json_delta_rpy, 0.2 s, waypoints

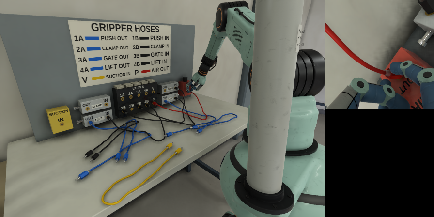R 588 -382 80, 46 1 -89, 89 1 46, 33, tips 0 28 102, 18 16 147, -13 18 144. Base. Camera -160 485 413, 72 -58 -37, -63 -77 -1

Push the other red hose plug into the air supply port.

{"arm": {"position": {"x": 0.0, "y": 0.5, "z": 0.4}, "grip": 0.27, "thumb": {"thumb_x": 0.0, "thumb_y": 0.0, "thumb_z": -0.8}, "index": {"index_x": 0.0, "index_y": -2.0, "index_z": 1.0}, "middle": {"middle_x": -9.0, "middle_y": -1.0, "middle_z": 4.0}}, "base": {"forward": 0.2, "left": 0.0, "turn_left": 0.0}}
